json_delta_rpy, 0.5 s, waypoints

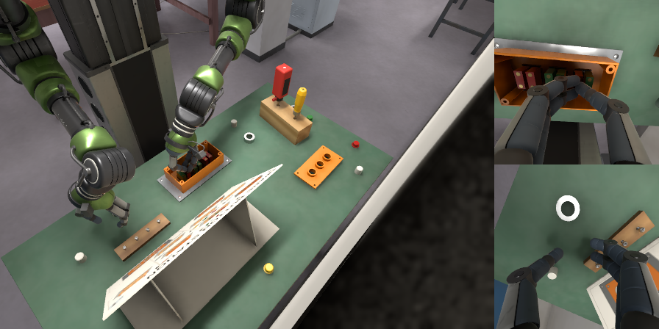R 158 -281 913, 0 0 -100, 70 72 0, 40, tips 0 -29 145, 12 28 146, -12 28 146. L 158 -31 904, 0 -1 -100, 0 -100 1, 0, tips 0 7 144, 12 -4 146, -12 -4 146. Base. Camera 619 -310 1604, -38 47 -79, 73 68 6

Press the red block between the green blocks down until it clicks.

{"right": {"position": {"x": 0.6, "y": -0.6, "z": -0.5}, "rotation": {"roll": 0.0, "pitch": 0.1, "yaw": 0.0}, "thumb": {"thumb_x": 0.0, "thumb_y": -0.6, "thumb_z": 0.0}, "index": {"index_x": 0.0, "index_y": 0.2, "index_z": 0.0}, "middle": {"middle_x": 0.0, "middle_y": -0.3, "middle_z": 0.0}}, "left": {"position": {"x": 0.4, "y": -0.4, "z": 8.7}, "rotation": {"roll": 0.7, "pitch": 0.2, "yaw": -0.1}, "thumb": {"thumb_x": 0.0, "thumb_y": -0.9, "thumb_z": 0.5}, "index": {"index_x": 0.0, "index_y": 0.1, "index_z": 0.2}, "middle": {"middle_x": 0.0, "middle_y": 0.1, "middle_z": 0.4}}, "base": {"forward": 0.1, "left": 0.1, "turn_left": 0.0}}
